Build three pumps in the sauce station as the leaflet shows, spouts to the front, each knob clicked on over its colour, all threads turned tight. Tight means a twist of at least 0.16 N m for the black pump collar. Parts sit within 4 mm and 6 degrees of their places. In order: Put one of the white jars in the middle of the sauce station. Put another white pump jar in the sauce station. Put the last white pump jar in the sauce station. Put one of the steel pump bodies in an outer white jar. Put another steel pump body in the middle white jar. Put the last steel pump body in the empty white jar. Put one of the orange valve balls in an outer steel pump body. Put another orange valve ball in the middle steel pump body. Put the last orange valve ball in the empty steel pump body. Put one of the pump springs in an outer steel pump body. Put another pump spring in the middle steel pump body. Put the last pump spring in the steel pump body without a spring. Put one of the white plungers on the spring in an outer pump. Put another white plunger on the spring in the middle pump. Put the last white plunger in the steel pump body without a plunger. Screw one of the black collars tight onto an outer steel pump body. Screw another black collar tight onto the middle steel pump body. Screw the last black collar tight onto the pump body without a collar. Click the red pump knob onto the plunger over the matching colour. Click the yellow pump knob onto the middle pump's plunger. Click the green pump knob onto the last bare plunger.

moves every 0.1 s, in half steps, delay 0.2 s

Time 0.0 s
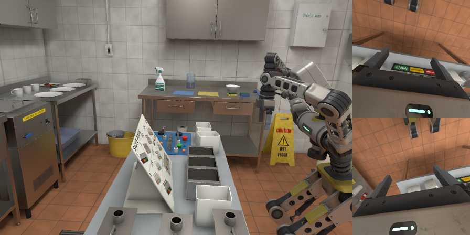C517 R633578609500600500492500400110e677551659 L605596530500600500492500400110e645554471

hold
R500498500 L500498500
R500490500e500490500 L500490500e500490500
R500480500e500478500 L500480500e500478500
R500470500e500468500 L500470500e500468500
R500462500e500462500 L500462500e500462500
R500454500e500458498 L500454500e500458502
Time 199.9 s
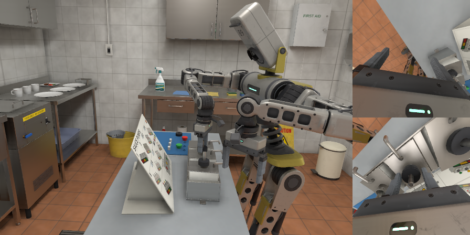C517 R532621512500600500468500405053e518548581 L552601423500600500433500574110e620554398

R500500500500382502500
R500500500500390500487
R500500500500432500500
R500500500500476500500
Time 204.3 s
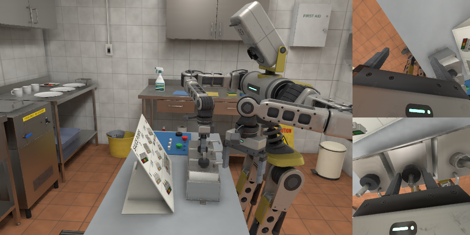C517 R533621512501600500496500600053e518551581 L552601423500600500433500574110e620553398

R498500500498382500500
R500500500500382500500
R500500500500382500500
R500500500500382500500
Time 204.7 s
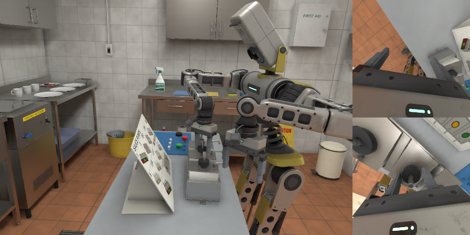C517 R532621512500600500420500560053e518549580 L552601423500600500433500574110e620553398

R500500500500382502500
R500500500500382502500
R500500500500382500500
R500500500500382500500
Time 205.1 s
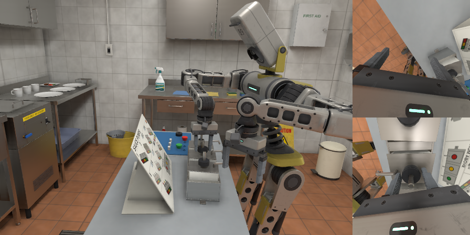C517 R533621512500600500403500475053e518549580 L552601423500600500433500574110e620553398

R500500500500382500500
R500500500500382500500
R500500500500382500500
R500500500500382500500
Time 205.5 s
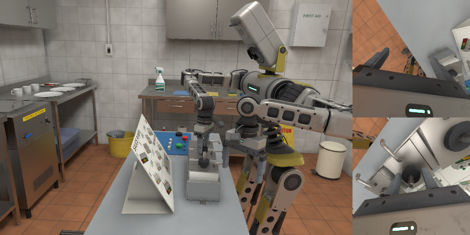C517 R533621512500600500458500409053e518549580 L552601423500600500433500574110e620553398

R500500500500382500500
R500500500500382502500e501492496
R500500500500390502487
R500500500502432500500
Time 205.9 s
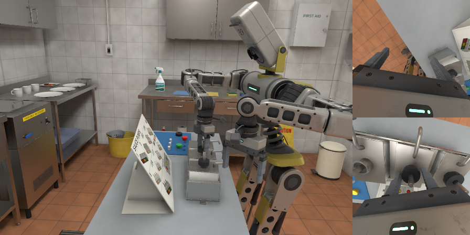C517 R533621512500600499544499410053e518549580 L552601423500600500433500574110e620553398

hold
R500500500500496500500
R500500500500508500492
R500500500500550500500
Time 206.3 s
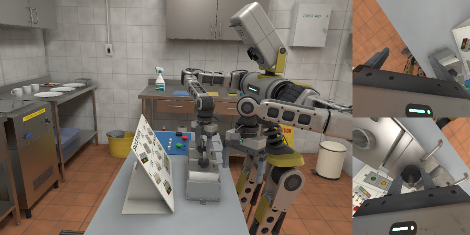C517 R533621512500600500577500436046e518548580 L552601423500600500433500574110e620553398

R500500500500594500500
R500500500500614500500
R500500500500618500500e500496500
R500500500500618500500
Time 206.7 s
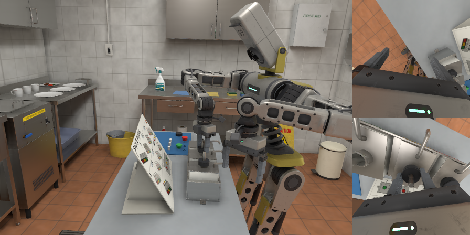C517 R532622512500600500539500408046e518548580 L552601423500600500433500574110e620553398

R500500500500618500500
R500500500498618500500
R500500500498618500500
R500500500500618500500
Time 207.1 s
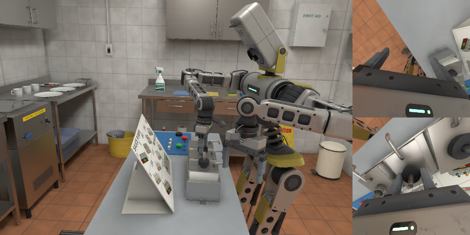C517 R533622512500600500453500412046e518548580 L552601423500600500433500574110e620554398

R500500498498618500500
R500500498498618500500e500496500
R500500498498618500500
R500500498498618500500
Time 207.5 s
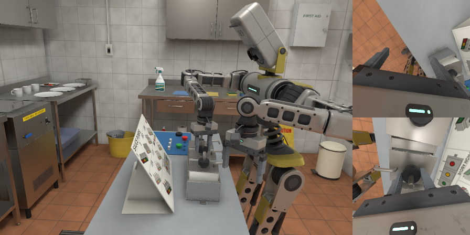C517 R533622512500600501402500480046e518550580 L552601423500600500433500574110e620554398

R500500500500620500500
R500500500500620500500
R500500500500612500500
R500500500500584500500
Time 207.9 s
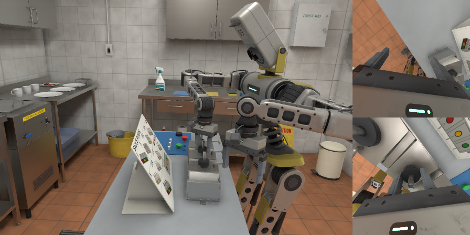C517 R533622512500600500423500564046e518550580 L552601423500600500433500574110e620553398

R498500500500556500500
R498500500500542500500
R500500500500540500500e500494500
R500500500500540500500
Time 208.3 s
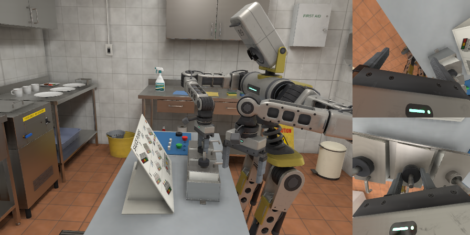C517 R533622512500600500471500596046e518551580 L552601423500600500433500574110e620553398

R500500500500544500500
R500500500500570500500
R500500500500600500500
R500500500500616500500
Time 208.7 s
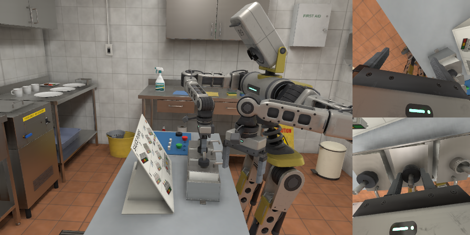C517 R533622512500600500514500599046e518551580 L552601423500600500433500574110e620553398

R500500500500610500500
R500500500500568500500
R500500500500524500500
hold
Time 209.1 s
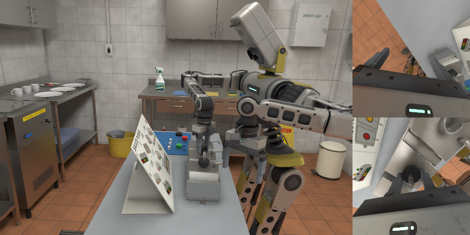C517 R532622512500600500574500567046e518552581 L552601423500600500433500574110e620553398

hold
R500500500500500500510
R500500500500500500507
hold
hold
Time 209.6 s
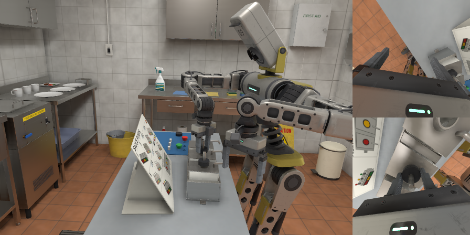C517 R532622512500600500577500564051e518552581 L552601423500600500433500574110e620553398

R500500500500492500500
R500500500500452500500e500490500
R500500500500406500500
R500500500500386500500
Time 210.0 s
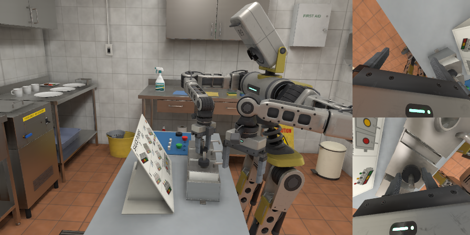C517 R532622512500600500572500569053e518552581 L552601423500600500433500574110e620553398

R500500500500382500500
R500500500500382500500
R500500500500382500500
R500500500500382500500
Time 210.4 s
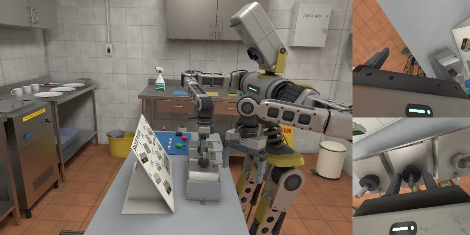C517 R533622512501600500496500600053e518551580 L552601423500600500433500574110e620553398

R500500502498382500500
R500500502498382500500e500490502
R500500500500382502500
R500500498500382502500
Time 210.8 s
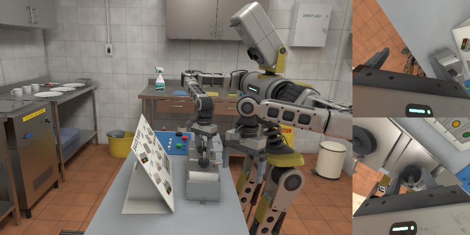C517 R533622512501600500420500560053e518551580 L552601423500600500433500574110e620553398

R500500500500382500500
R500500500500382500500
R500500500500382500500
R500500500502382500500
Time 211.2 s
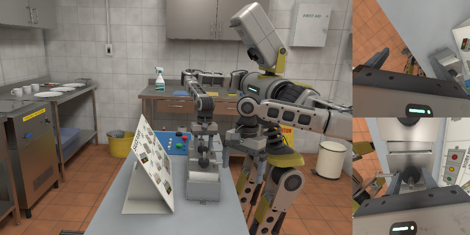C517 R533622512500600500403500476053e518549580 L552601423500600500433500574110e620554398

R500500500500382500500
R500500500500382500500
R500500500500382500500e500492500
R500500500500382500500
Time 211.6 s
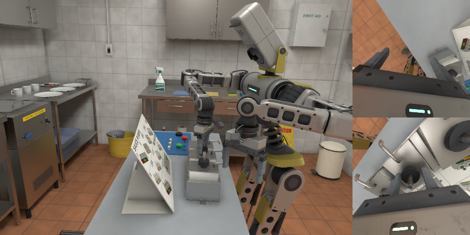C517 R533622512500600500458500409053e518549580 L552601423500600500433500574110e620554398

R500500500500382502500
R500500500500382500500
R500500500500382500500
R500500500500382500500
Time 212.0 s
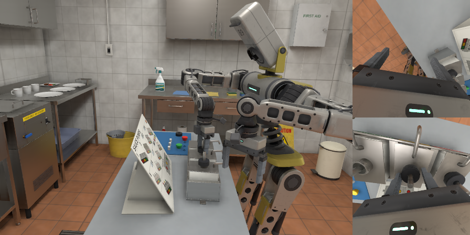C517 R533622512499600500544500410053e518548580 L552601423500600500433500574110e620553398

R500500500500390502487
R500500500500432502500
R500500500500476500500
hold
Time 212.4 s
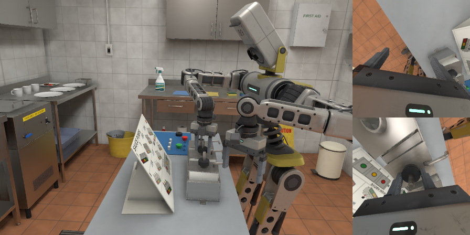C517 R533622512500600499596500471046e518548580 L552601423500600500433500574110e620553398

R500500500500508500492
R500500500500550500500
R500500500500594500500e501492496
R500500500500614500500
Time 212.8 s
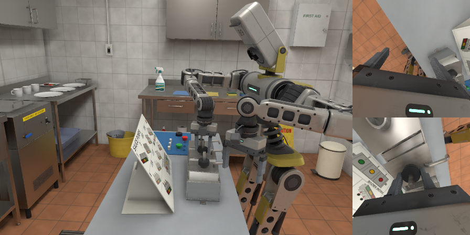C517 R533622512500600499595500469046e518548580 L552601423500600500433500574110e620553398

R500500500500618500500
R500500500500618500500
R500500500500618498500
R500500498500618498500
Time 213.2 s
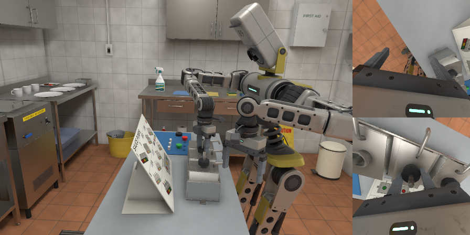C517 R532622512499600500539500408046e518548580 L552601423500600500433500574110e620554398

R500500498500618500500
R502500500500618500500
R500500500500618500500
R500500500500618500500e500496500
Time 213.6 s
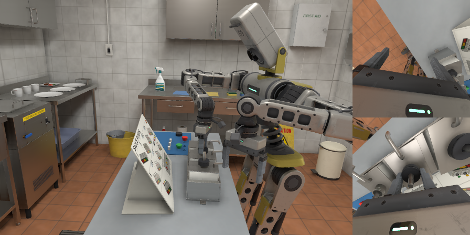C517 R532622512500600500454500411046e518549580 L552601423500600500433500574110e620554398

R500500500498620500500
R500500500498620500500
R498500500500618500500
R498500498500618500500
